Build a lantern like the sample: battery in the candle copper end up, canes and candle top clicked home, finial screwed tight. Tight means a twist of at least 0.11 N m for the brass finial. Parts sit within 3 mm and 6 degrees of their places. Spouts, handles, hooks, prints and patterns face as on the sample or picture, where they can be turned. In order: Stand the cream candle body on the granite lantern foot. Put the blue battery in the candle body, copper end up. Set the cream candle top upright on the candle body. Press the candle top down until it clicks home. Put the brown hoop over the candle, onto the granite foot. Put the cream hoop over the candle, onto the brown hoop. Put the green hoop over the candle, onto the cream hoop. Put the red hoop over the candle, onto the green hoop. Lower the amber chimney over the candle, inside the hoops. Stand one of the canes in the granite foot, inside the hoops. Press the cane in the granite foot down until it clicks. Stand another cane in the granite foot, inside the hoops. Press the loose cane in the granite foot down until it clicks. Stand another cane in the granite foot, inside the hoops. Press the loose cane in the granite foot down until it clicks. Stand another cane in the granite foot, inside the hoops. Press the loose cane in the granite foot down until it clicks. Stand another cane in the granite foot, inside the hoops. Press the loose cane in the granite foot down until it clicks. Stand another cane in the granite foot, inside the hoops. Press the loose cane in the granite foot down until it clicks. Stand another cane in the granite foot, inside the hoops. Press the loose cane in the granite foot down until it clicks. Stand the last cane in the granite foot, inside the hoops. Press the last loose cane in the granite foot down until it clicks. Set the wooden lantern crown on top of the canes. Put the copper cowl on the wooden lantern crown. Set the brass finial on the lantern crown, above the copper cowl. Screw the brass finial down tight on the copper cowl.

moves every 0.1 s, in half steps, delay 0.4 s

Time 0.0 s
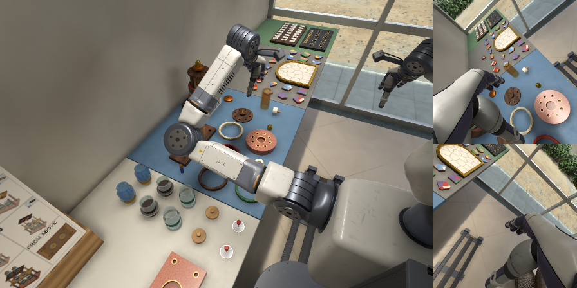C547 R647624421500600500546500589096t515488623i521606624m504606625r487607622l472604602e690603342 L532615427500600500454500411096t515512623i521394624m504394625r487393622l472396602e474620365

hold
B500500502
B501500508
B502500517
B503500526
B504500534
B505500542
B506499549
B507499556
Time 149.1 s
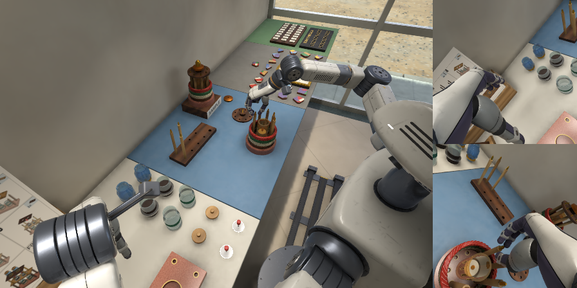C547 R538653435500600500401500513013t515533624i524561626m507561625r490541566l479539560e642621437 L445615295500600500569500428096t515512623i521394624m504394625r487393622l472396602e485620219

Rt500505500m500495500
Rt500503499i499499499m499498499
R500500500t500507497i499498498m499497498r500500498l500500498
Rt500508496m499497497r500500497
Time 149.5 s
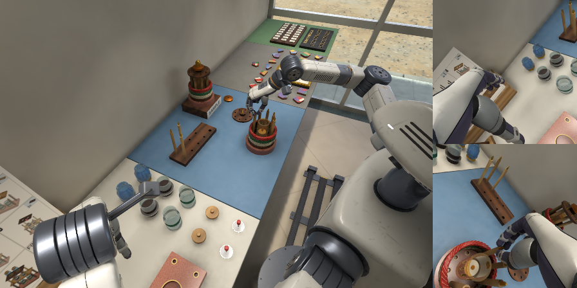C547 R538653435500600500401500513002t515538625i524554625m507556626r490541566l479539560e642621437 L445615295500600500569500428096t515512623i521394624m504394625r487393622l472396602e485620219

R499502498t500507498i500497499m500495498l501500497
R497506500t500505499r500500497
R497514500r500500497l501500497
R500520500t500507498
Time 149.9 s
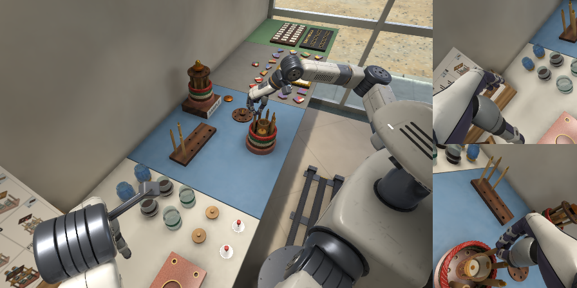C547 R538653435500600500401500513000t515540624i524552625m506555626r490541565l479539559e642621437 L445616295500600500569500428096t515512623i521394624m504394625r487393622l472396602e485620219

R500524500i499497499r500501498l500501498
R500526500t500508498r500501498
R500526500l500501499
Rt500509497r500501498l500501499
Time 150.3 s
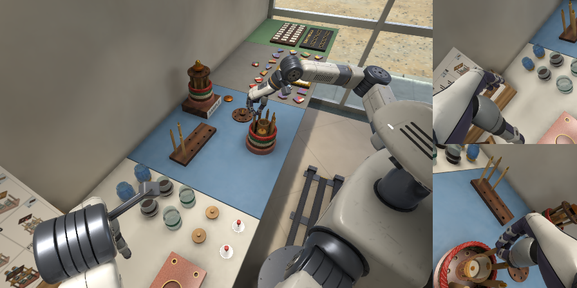C547 R537654434499600500401499513000t516540625i524551625m506553625r490540561l479539555e642622437 L445615295500600500569500428096t515512623i521394624m504394625r487393622l472396602e485620219

R500516500l500501499
R500502500l500501499
R498482501
R499462498r499501499l500500499
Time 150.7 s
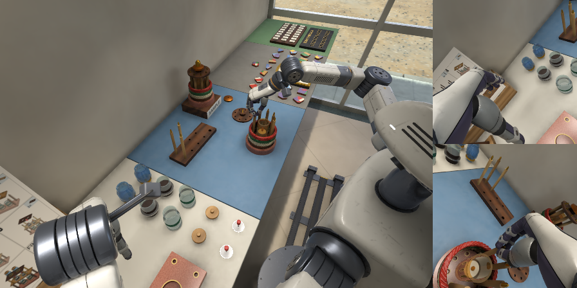C547 R537654435499600501401498513000t515539625i524551625m506553625r490541559l479540554e643622437 L445615295500600500569500428096t515512623i521394624m504394625r487393622l472396602e485620219

R499458498
R499474498t501507498
Ri499498499
hold
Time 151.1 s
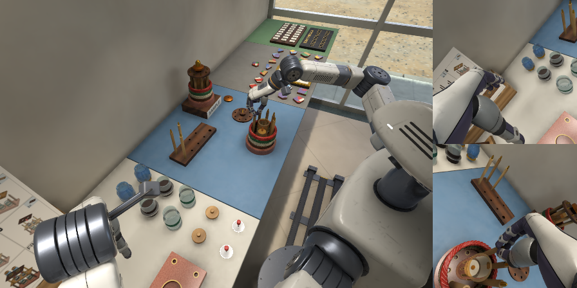C547 R538650434500600500401500513000t515543624i524550625m506551624r490542558l478541552e642621437 L445615295500600500569500428096t515512623i521394624m504394625r487393622l472396602e485620219

hold
R490494497500498500500t501504498
R476488490500496500500t501497500i500504501m500504500r500500502l501500502
R446486480500492500500t500488501i502513501m500512501r501497504l501498503e444484504
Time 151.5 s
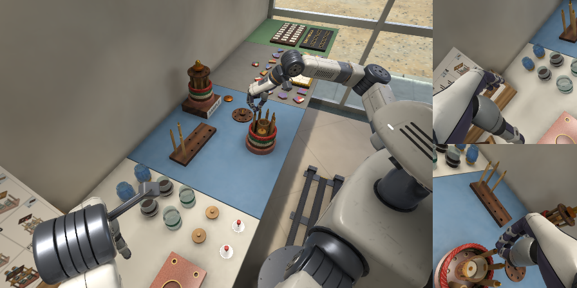C547 R537648434500600500401500513000t515543624i524551625m506552625r490543557l478541552e641620437 L445615295500600500569500428096t515512623i521394624m504394625r487393622l472396602e485620219

R420488471500488500500t500483501i501518501m500516501r500498507l500499504e421482503
R403492464500484500500i500514500e406482499
R399494462500482500500t500492500r500500504l500500502
R396496461501482502500l500500502
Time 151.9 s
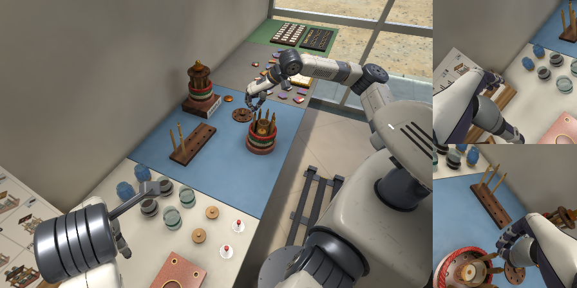C547 R533646433500600500401500510001t515539624i524555626m506556625r490542559l479540554e636619438 L445615295500600500569500428096t515512623i521394624m504394625r487393622l472396602e485620219

R396498461501482502500m500501500r500500502 L500500500
R395500460501482502500r500500501l500500502
R395502460500482500500l501500501
R396504461500484500500e396494458
